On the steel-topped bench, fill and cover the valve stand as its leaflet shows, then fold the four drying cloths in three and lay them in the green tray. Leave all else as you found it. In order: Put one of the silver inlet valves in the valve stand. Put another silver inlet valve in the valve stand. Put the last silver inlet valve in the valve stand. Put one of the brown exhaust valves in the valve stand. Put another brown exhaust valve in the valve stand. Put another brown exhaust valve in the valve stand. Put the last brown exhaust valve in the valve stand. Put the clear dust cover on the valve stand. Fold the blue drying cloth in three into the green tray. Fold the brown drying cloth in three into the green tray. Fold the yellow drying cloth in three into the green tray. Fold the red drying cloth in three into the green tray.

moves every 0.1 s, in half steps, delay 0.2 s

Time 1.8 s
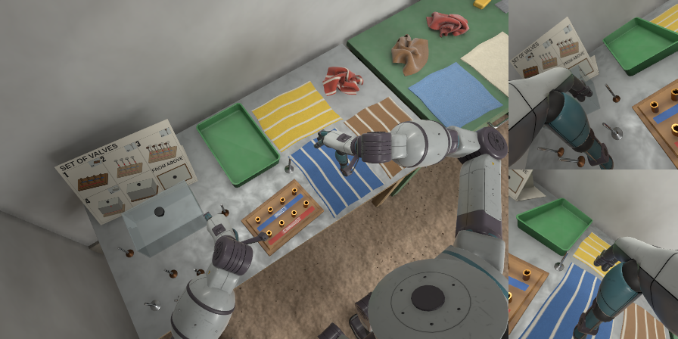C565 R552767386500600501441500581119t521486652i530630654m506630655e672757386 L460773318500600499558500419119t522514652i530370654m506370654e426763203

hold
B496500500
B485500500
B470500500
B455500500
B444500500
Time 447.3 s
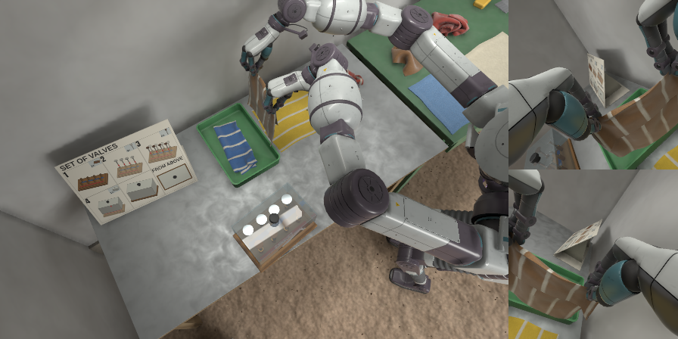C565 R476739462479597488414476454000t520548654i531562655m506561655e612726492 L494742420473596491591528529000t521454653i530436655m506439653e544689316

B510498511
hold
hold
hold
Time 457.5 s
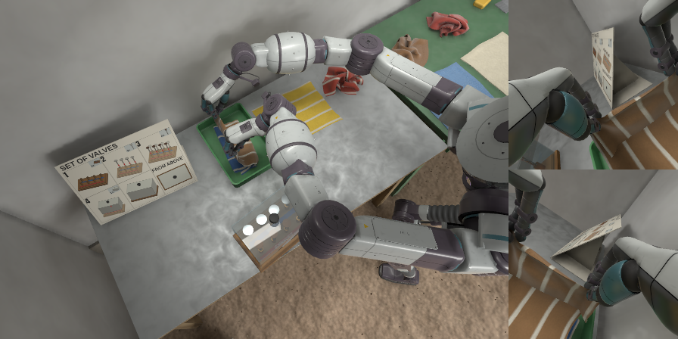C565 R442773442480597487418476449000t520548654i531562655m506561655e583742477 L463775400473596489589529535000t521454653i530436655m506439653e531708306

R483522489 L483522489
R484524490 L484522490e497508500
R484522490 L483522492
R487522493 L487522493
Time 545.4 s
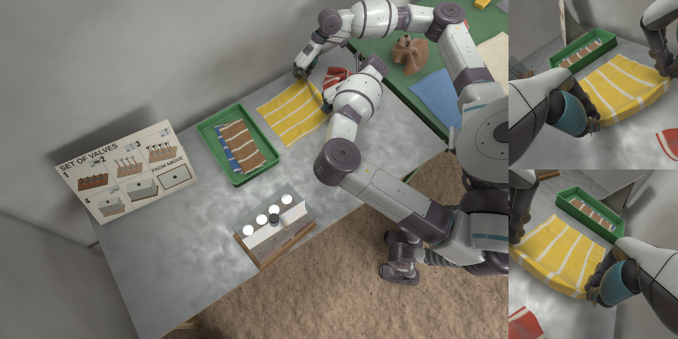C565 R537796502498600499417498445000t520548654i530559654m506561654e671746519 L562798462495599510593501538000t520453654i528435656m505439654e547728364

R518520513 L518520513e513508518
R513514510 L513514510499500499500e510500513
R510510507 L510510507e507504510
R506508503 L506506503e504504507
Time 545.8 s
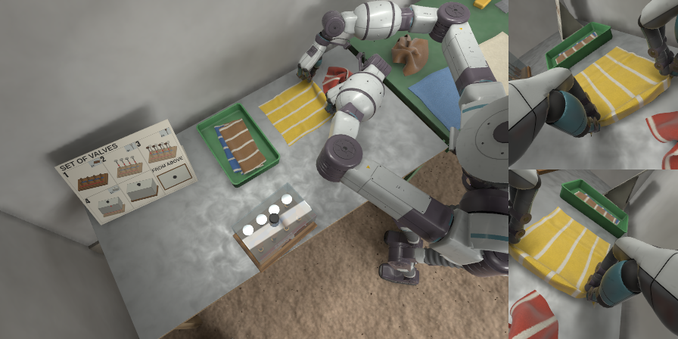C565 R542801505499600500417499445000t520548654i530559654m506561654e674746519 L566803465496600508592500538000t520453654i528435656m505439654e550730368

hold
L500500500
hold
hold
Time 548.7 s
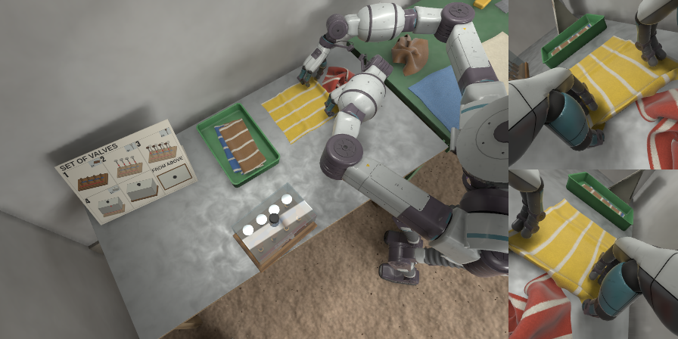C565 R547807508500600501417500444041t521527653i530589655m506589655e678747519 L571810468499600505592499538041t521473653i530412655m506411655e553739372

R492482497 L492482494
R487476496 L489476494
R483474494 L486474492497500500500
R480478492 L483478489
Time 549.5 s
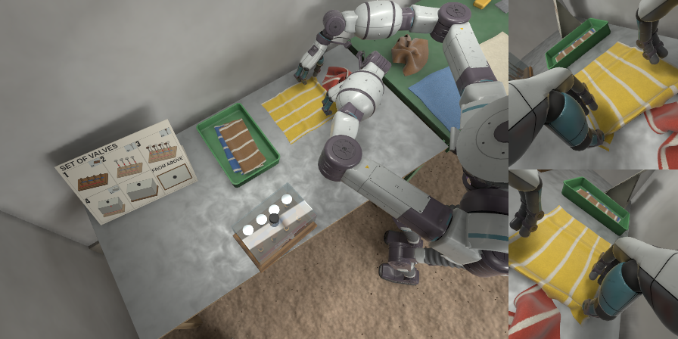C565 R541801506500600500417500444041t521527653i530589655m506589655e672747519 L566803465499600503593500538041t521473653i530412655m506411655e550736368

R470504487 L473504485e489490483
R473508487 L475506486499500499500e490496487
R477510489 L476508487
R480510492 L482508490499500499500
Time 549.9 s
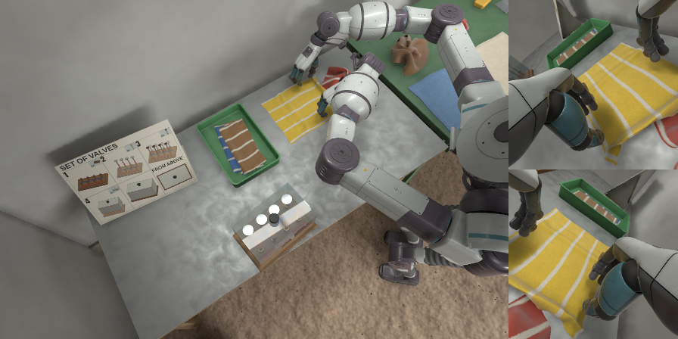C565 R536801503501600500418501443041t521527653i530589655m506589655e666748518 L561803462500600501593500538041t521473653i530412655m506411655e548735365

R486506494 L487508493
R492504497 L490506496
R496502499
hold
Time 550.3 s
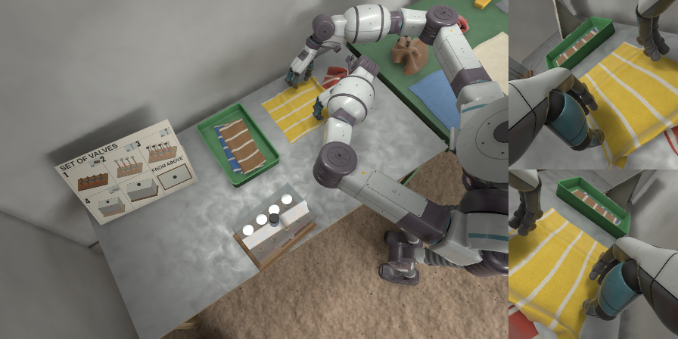C565 R532803502501600500418501443041t521527653i530589655m506589655e663749518 L557805460501600500592499538041t521473653i530412655m506411655e546736363

hold
hold
R506508503 L507508504
R513516507 L513516510
R517522508 L513522513
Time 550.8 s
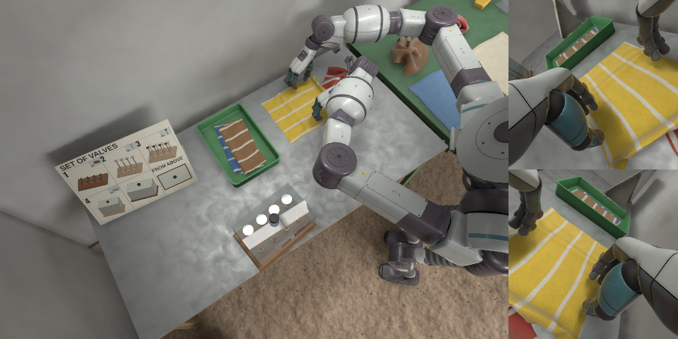C565 R532803501501600500418501443041t521527653i530589655m506589655e663749518 L557805460501600500592499538041t521473653i530412655m506411655e546736363

R514520508 L511520511
R507518504 L506518506
R501512501 L501512501
R499506499 L499506499
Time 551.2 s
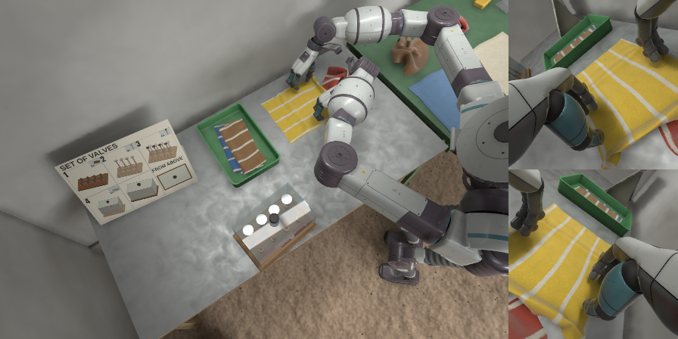C565 R535807503501600500418500443041t521527653i530589655m506589655e665750518 L560809462501600500593499538041t521473653i530412655m506411655e548739366

hold
hold
L500500500
hold
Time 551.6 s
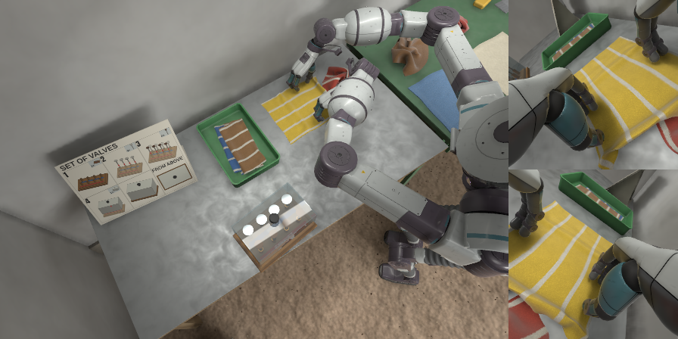C565 R534808503501600500418501443041t521527653i530589655m506589655e665750518 L559810462501600500593499538041t521473653i530412655m506411655e548739366

R500502500 L500502500
R500504500 L500504500
R500508500 L500506500
R500508500 L500506500
R500508500 L500506500
R500508500 L500506500
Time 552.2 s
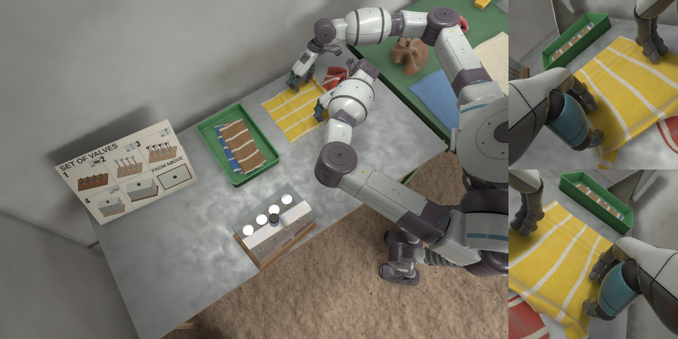C565 R534809503501600500418501443041t521527653i530589655m506589655e665750518 L559811462501600500593499538041t521473653i530412655m506411655e548740366

R501510501 L500508500
R501510501
R501510501500500500500 L500506500i499499500
L500506500499500499500
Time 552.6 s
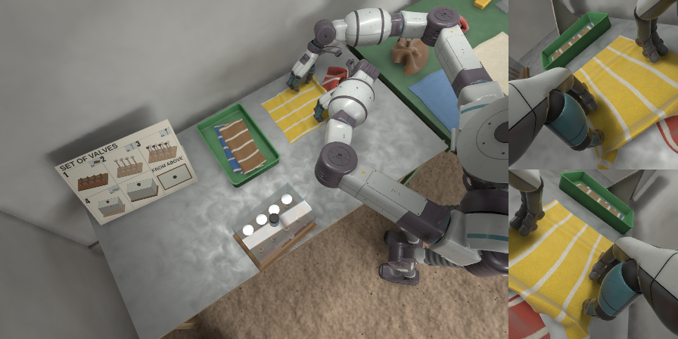C565 R534809503500600500418500443041t521527653i530589655m506589654e665751518 L559811462500600500593500538041t521473653i530412654m506411654e548740366

hold
L499506501
hold
Ri501499499
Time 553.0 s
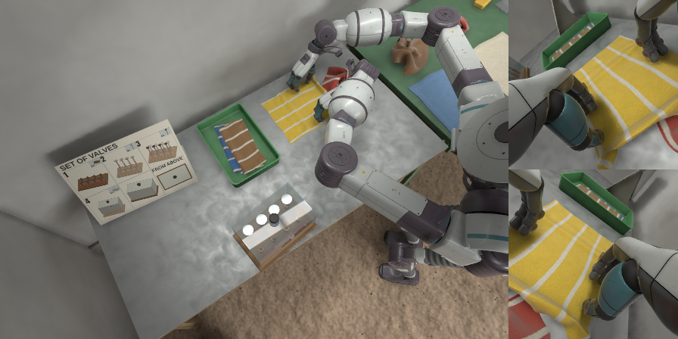C565 R535809503499600500418499443041t521527653i529589655m506589654e666751518 L559811462500600499593500538041t521473653i529412654m506411654e548740366

hold
R501510501500500500500i501499500 Lt500499500
hold
Ri499500501m501501501 Li501498501
R499508501i499500500
Rt501499501 Lm499499501
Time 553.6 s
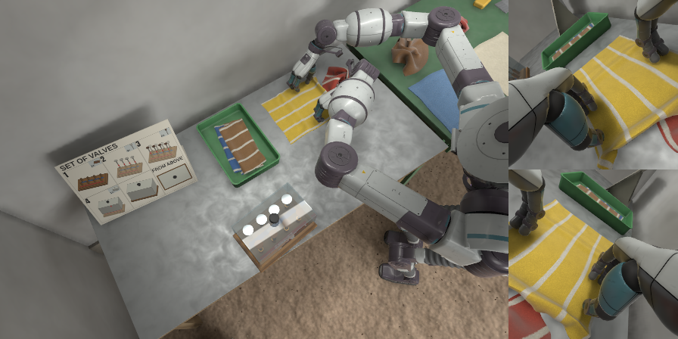C565 R535809503499600500418499443040t521528653i530588655m506588654e666751518 L560811462500600499592500538040t521472653i530412655m506411654e548740366

Ri500501500 L499508501
Rm500501501
Lm500499500
R500510500m499501500
hold
Lt500501500i500498500
Rt501498500 L500508500500500500500
R499508501
Rm500501501 Lm501500500
Rt501498500 L499506501
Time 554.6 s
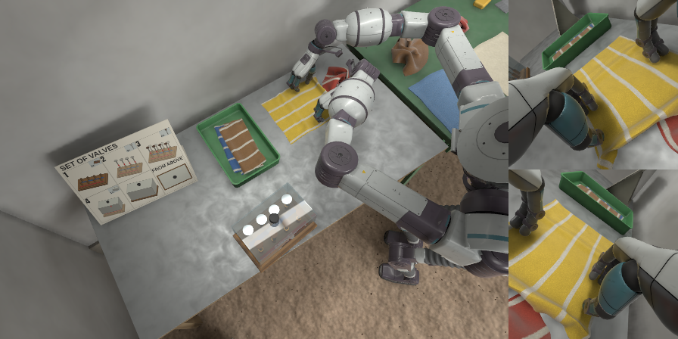C565 R535809503499600500418500443040t521528654i530589655m506589654e666751518 L560811462500600499592501538041t522472653i530411655m505411654e548740366

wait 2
Li500499500
Rt500499500
Rm500502501 Lt499501500
Lm499500501
Rt500501500i500498500m500499500 Lt500499500i500501500m499501500
R501510501t500505500i500495500m500495500 Lt500495500i500504500m500505500
Lm500505500
R500508500i500495500m500495500 Lt500495500i500504500m500505500
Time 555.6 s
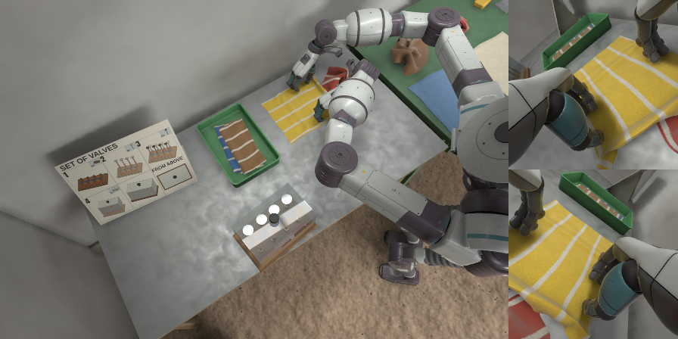C565 R535809503499600500418499443039t521527653i530587655m506587654e666751518 L559811462500600499592500538039t521472653i530412654m506412654e548740366

Rt500505500i500495500m500495500 L499508501t500496500i500504500m500505500
Rt500505500i500495500m500495500 Lt500496500i500504500m500505500
Rt500505500i500494500m500495500 Lt500496500i500504500m500505500
Rt500506500i500494500m500495500 Lt500496500i500504500m500505500
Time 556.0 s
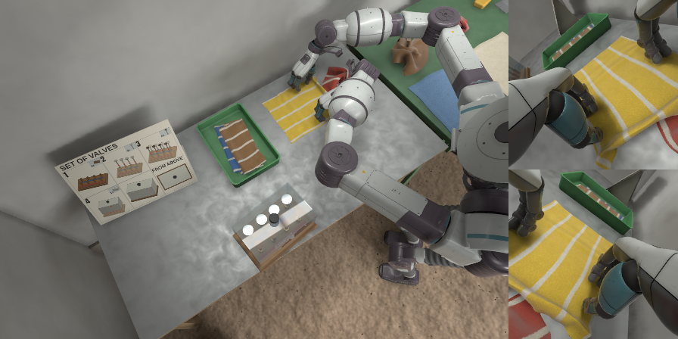C565 R535809503499600500417499444030t521531654i530581655m506580654e666751518 L559811462500600499592500538029t521467653i530417654m506419654e548740366

Rt500506500i500494500m500495500 L499506501t500495500i500504500m500505500
Rt500507499i500494499m500495500 L499506501499500501500i500504500m500505500
Rt500508499i500494500m500495500 Lt501495500i500504500m500505500
Rt500508499i500495500m500495500 L500508500t501495500i500504500m500505500
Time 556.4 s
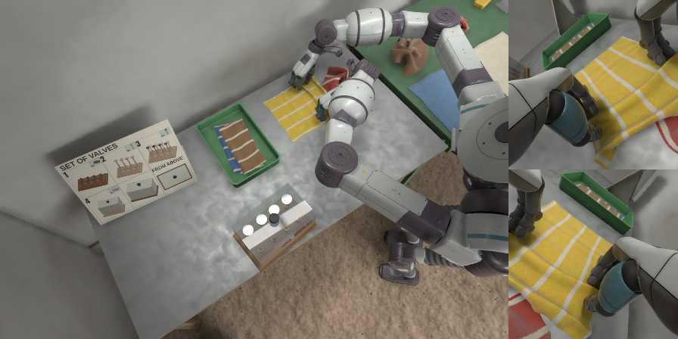C565 R535809503500600500417500444020t521534654i530574655m506574654e666751518 L560811462500600499592500538019t521463653i530422654m506425654e548740366

Ri500496500m500495500 Lt501495500i500504500m500505500
Rt500505500i500494500m500495500 Lt500494500i500504500m500505500
Rt500505500i500494500m500495500 L497506500t500494500i500504500m500505500
Rt500506500i500494500m500495500 Lt500494500i500504500m500505500
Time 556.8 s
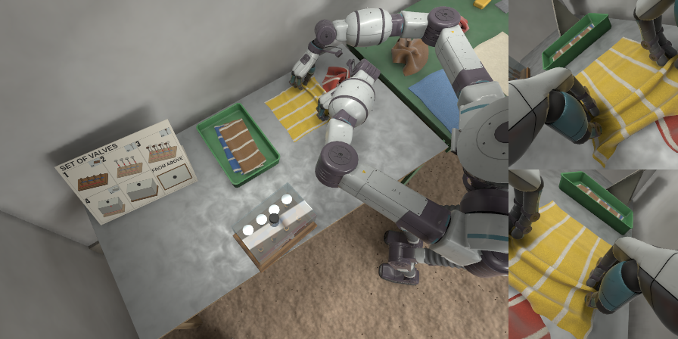C565 R535809503499600500417499444008t521540653i530569655m506568654e666751518 L560811462500600499592501538010t521459654i530427654m506431654e548740366

Rt500507500i500492499m500495500 Lt500494499i500505500m500505500
Rt500503500m500494500 L499508501t500493499i500505500m500505500
Rt501514496i499490497m500495498 Li500505500m500505500
Rt502526491i499484494m501491496 Lt500496500i500506500
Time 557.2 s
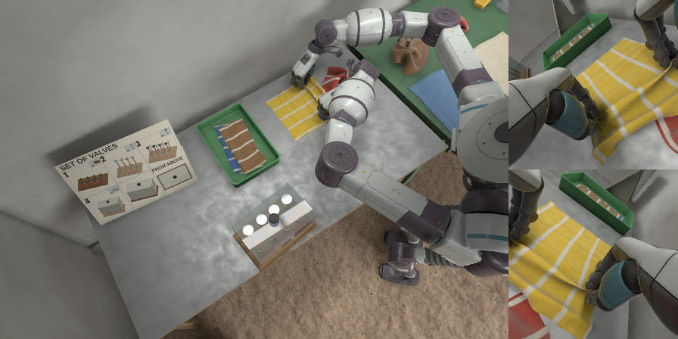C565 R535809503499600500418499443001t522542655i530563655m506565655e666751518 L559811462499600499592501538000t521454654i530431655m506436655e548740366

Rt503535486i498480491m501490494 Lt500499499i500507499m500501499
L501508501t500496499i500505499m500502499
Rt503532487 L501506501t501484495i499509496m501506497
Lt503473491i499515493m501509496
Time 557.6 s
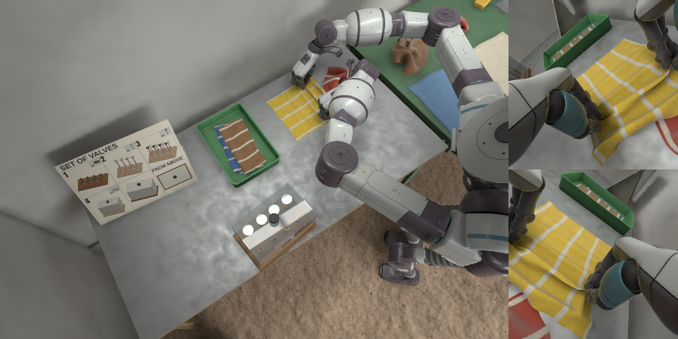C565 R535809503499600500418499443000t522546654i532561654m506559653e666751518 L559811462499600499592501538000t521455654i530435655m506437655e548740366

L500508500t504465486i499521490m501512494
hold
L500508500
L501508501
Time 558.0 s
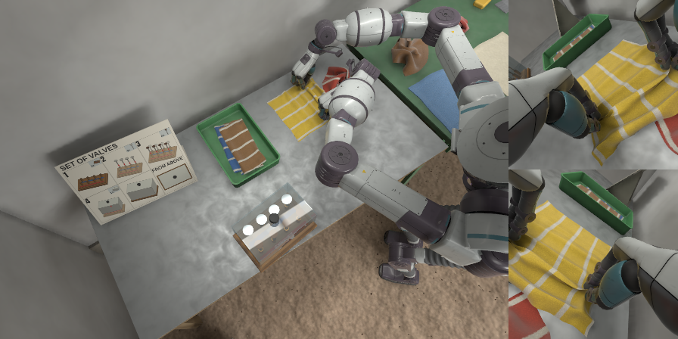C565 R535809503499600500418499443000t523546654i533561654m506559652e666751518 L559811462499600499592501538000t519453654i526434655m505438655e548740366

Li504521491
L500506500
R500508500
L499508501
hold
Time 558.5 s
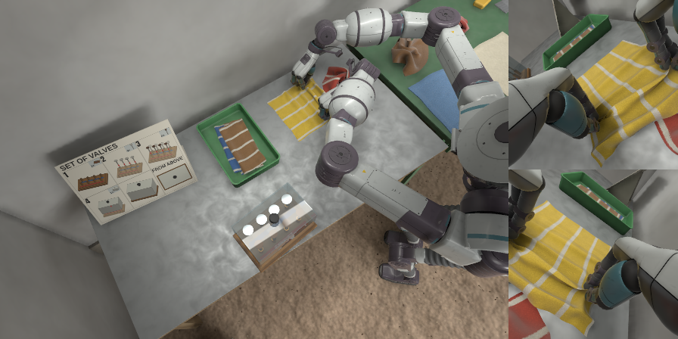C565 R535809503499600500418499443000t523546654i533561654m506559652e666751518 L559811462499600499592501538000t519453654i525434655m504438655e548740367

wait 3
L500506500
R500510500
L499508501
hold
R499508501
hold
hold
R500502500 L499500501
R500496500 L499494501
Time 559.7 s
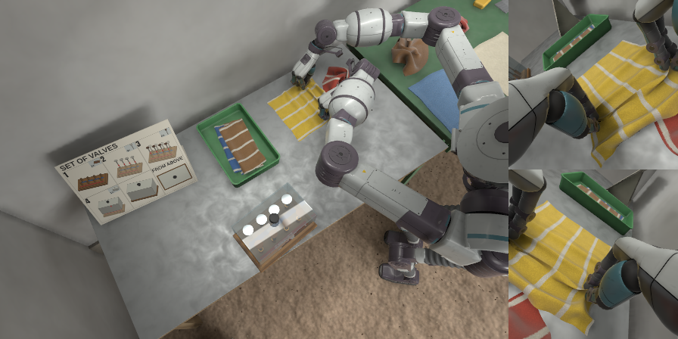C565 R535809503499600500418499443000t523546654i533561654m506558652e666751518 L559811462499600499592501538000t519453654i525434655m504438655e549740367

R500484500 L500484503
R500472497 L500474503
R500464497 L501464501
R501466499 L500464500
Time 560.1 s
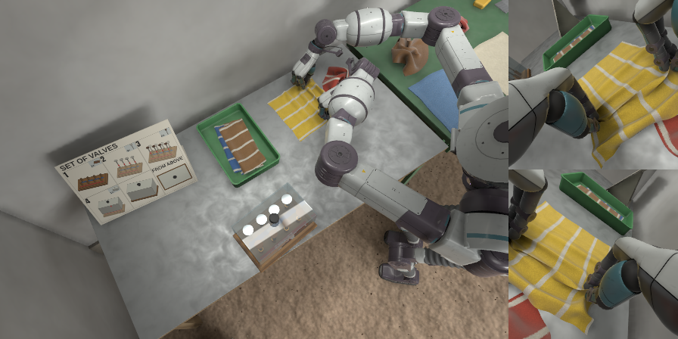C565 R535808503499600500418499443000t523546654i533561654m506558652e667750518 L559809462499600499592501538000t519453654i525435655m504439655e549739367

R500472500 L499470501
R500478500 L499478501e500482497
R500486500
hold
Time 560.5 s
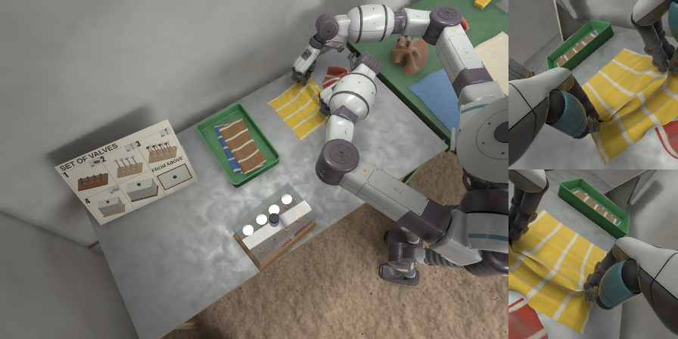C565 R535801502499600500418499443000t523546654i533561654m506558652e667749518 L559802463499600499592501538000t519453654i525435655m504439655e549735366

hold
L500500500
hold
hold
R497496497 L497496497
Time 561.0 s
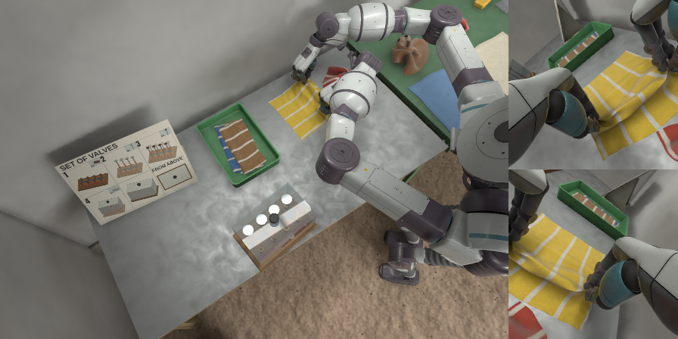C565 R535800502499600500418499443000t523546654i533561654m506558652e667749518 L559801463499600499592501538000t519453654i525435655m504439655e549734366

R493490496499500501500 L493492496501500501500
R489484492 L489484492503500503500
R486478489499502501500 L486478489503500503500
R483472486497502503500 L482472484504502504500
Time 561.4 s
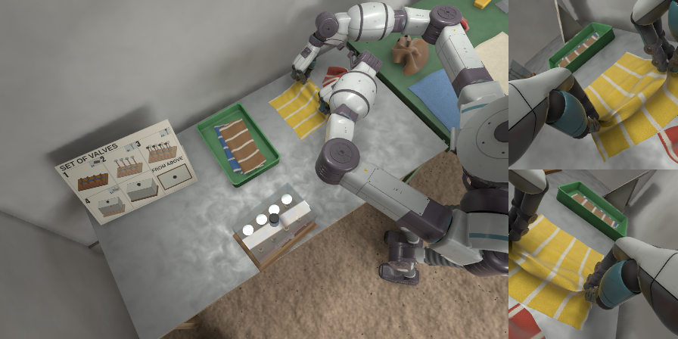C565 R534798501499600499418498443000t523546654i533561654m506558652e666749518 L558800462498600500592502538000t519453654i525435655m504439655e548734365

R479466484 L477466483506502506500
R473460482497500503500 L473460479507502507500
R469454477497500506500e476488499 L469456477506500508500e483466463
R470452476497502506500 L469456475504500507500e484462465
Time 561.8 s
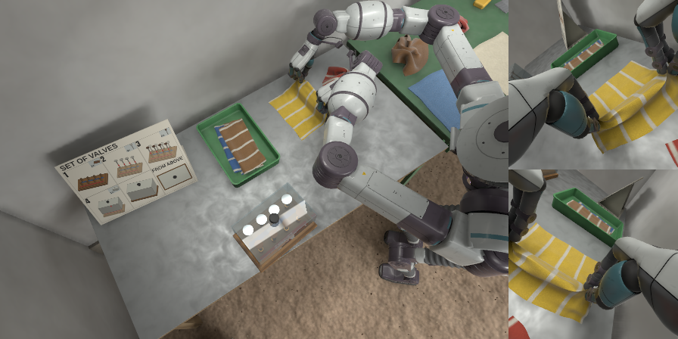C565 R530792498497600498417496444000t523546654i533561654m506558652e662748518 L553793459495600504593504537000t519453654i525434655m504439655e545730360

R470452476497502506500 L470454476504502507500
R469454477496502504500 L470454476503502508500
R467454479496502504500 L467454476501500510500
R466454477497502506500 L467454476499500510500
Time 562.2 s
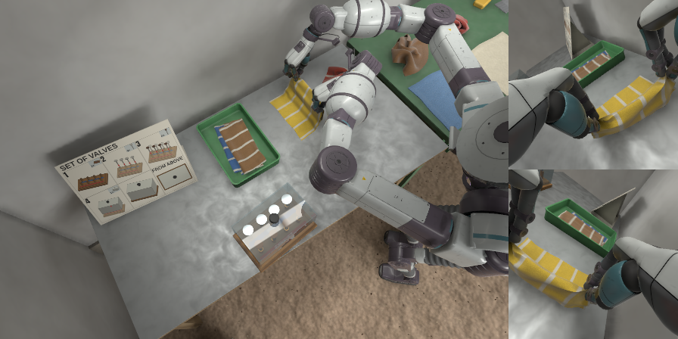C565 R524782493493600495417492445000t522546654i533561654m506558652e657746517 L547784454489599507593508536000t519453654i525434655m505439655e542723353

R469454477497500506500 L467454476499500510500
R469454477496500507500 L467454476501500510500e494464472
R469454477496502507500 L467456476501500510500
R469454477497502506500 L467454476500500508500
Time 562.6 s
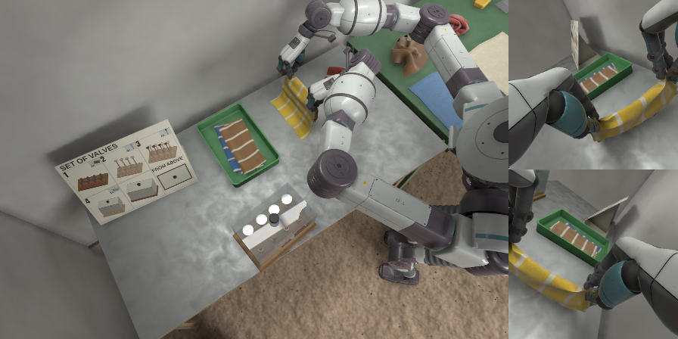C565 R517772489490599493417488446000t522546654i533561654m506558652e652745517 L540774449482598507592514536000t519453654i525434655m505440655e540717347

R467456476497500506500e470486493 L467454476499500510500e497466469
R466456477497500506500 L466454475499500510500e503446469
R467456479496502507500 L467456476499502510500e511426469
R470456476496500507500 L467456476499500507500e520412469
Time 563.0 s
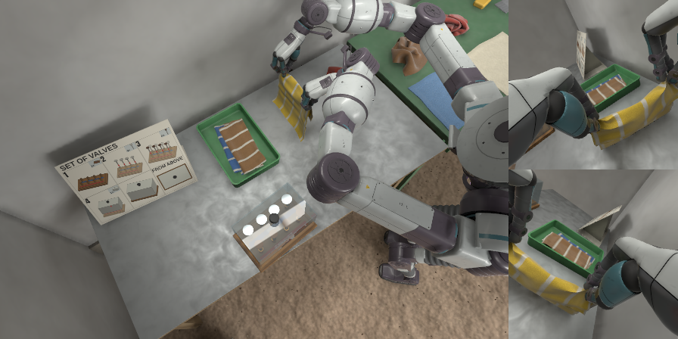C565 R510763484486599491417483447000t522546654i533561654m506558652e646742515 L533765444476597507591520536000t519453654i525434655m505440654e540709341

R470456476496500507500 L469454475499500507500e520424472
R467456476497500506500 L466454475499500507500e513446470
R466458477497502506500 L466458475497500508500
R463462475497500506500 L462462473496500507500
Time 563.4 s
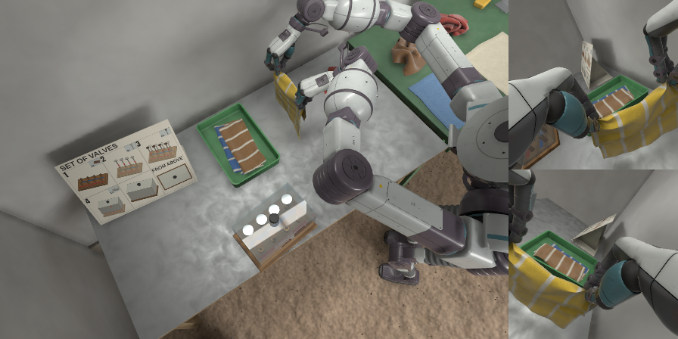C565 R504754479482598488418478447000t522546654i533561654m506558652e640740514 L526756439471595506590526535000t519453654i525434655m505440654e543694335

R462466473497500506500 L460464472496500507500
R459470473497502506500 L456470470496500504500
R458474469496502504500 L455476469496498504500
R455478469496502504500 L452478469494498506500e500484472
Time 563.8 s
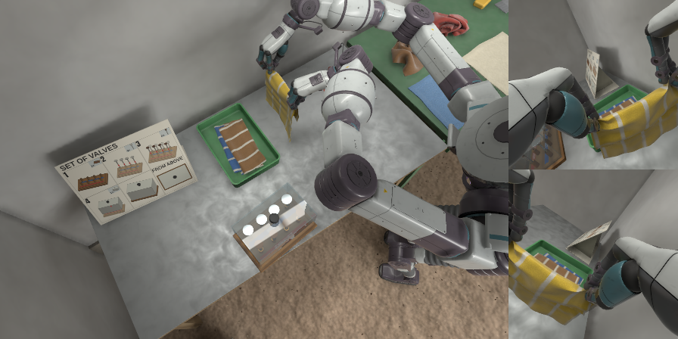C565 R496747474478597486419474448000t522546654i533561654m506558652e632739511 L518749433467594503589530535000t519453654i525434655m505440654e543690329

R455480469499502504500e460486483 L452478469494498506500e501482473
R456482470499502504500e462484482 L453478470493498504500e500486472
R458482469 L453482468494498503500e497492472
R456492468 L453492470494498500500e496496476
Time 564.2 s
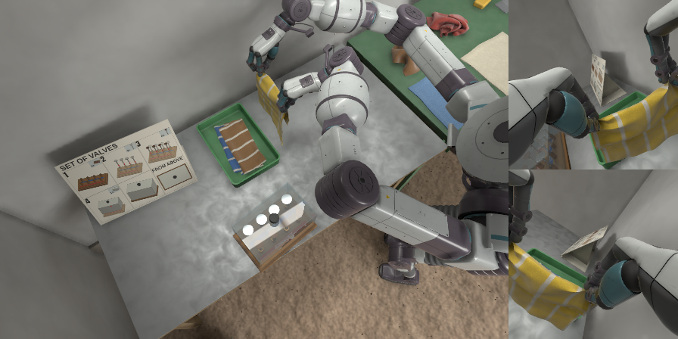C565 R487743468476596484419472450000t522546654i533561654m506558652e624736507 L508744427464593499587534535000t519453654i525434655m505440654e543687323

R455500472 L453500470494498500500
R458504475 L453504473493498499500
R460506475 L458506475
R463504477501500499500 L460502477496498499500e489516483
